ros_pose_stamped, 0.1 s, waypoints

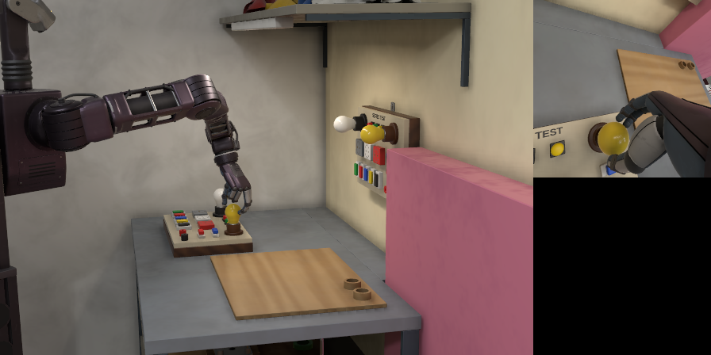R 579 -133 116, -2 33 -94, 10 -94 -33, 42, tips 6 12 104, 21 67 105, 5 68 105, -8 36 47, -18 35 42. Base. Camera -818 -1567 564, 72 67 -18, 68 -73 -2
pose: {position: {x: 0.5787, y: -0.1327, z: 0.1163}, orientation: {x: -0.984, y: -0.053, z: 0.003, w: 0.168}}
gripper: {position: 0.0424}
thumb: {thumb_x: 0.0057, thumb_y: 0.0123, thumb_z: 0.1038}
index: {index_x: 0.0206, index_y: 0.0671, index_z: 0.1053}
middle: {middle_x: 0.0052, middle_y: 0.0676, middle_z: 0.1054}
ring: {ring_x: -0.0083, ring_y: 0.0358, ring_z: 0.0469}
little: {little_x: -0.0182, little_y: 0.0353, little_z: 0.0425}
base: {forward: 0.0000, left: 0.0000, turn_left: 0.000}

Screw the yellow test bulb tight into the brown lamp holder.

pose: {position: {x: 0.5763, y: -0.1321, z: 0.1475}, orientation: {x: -0.981, y: -0.171, z: 0.006, w: 0.087}}
gripper: {position: 0.0721}
thumb: {thumb_x: 0.0107, thumb_y: -0.0027, thumb_z: 0.1048}
index: {index_x: 0.0206, index_y: 0.0817, index_z: 0.1053}
middle: {middle_x: 0.0053, middle_y: 0.0812, middle_z: 0.1055}
ring: {ring_x: -0.0083, ring_y: 0.0338, ring_z: 0.0519}
little: {little_x: -0.0172, little_y: 0.0330, little_z: 0.0481}
base: {forward: 0.0003, left: 0.0002, turn_left: 0.000}
